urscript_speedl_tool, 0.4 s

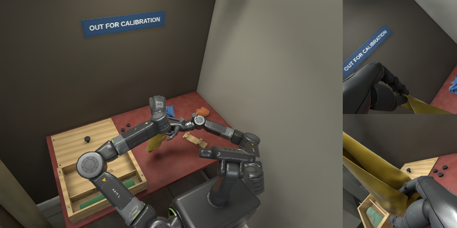R 50 971 813, -56 26 -78, -81 0 59, 28, tips 15 25 125, 24 68 126, 6 69 125, -10 40 66, -21 39 59. L -3 749 815, -16 81 57, -1 58 -82, 0, tips 14 -38 126, 24 -47 125, 8 -50 126, -10 -43 56, -22 -41 51. Base. Camera 2026, 6 69 72, 100 -9 0

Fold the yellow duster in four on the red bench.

speedl(in_tool([0.002, 0.001, -0.002, 0.00, 0.00, 0.00]), a=5) # right
rq_move(183) # right
set_thumb([0.000, 0.007, 0.000]) # right
set_index([0.000, -0.005, 0.000]) # right
set_middle([0.000, -0.003, -0.001]) # right
set_ring([0.000, 0.000, 0.000]) # right
set_little([0.000, 0.000, 0.000]) # right
speedl(in_tool([0.000, 0.000, 0.000, 0.00, 0.00, 0.00]), a=5) # left
rq_move(254) # left
set_thumb([0.000, 0.000, 0.000]) # left
set_index([0.000, 0.000, 0.000]) # left
set_middle([0.000, 0.000, 0.000]) # left
set_ring([0.000, 0.000, 0.000]) # left
set_little([0.000, 0.000, 0.000]) # left
set_base([0.000, 0.000, 0.000])
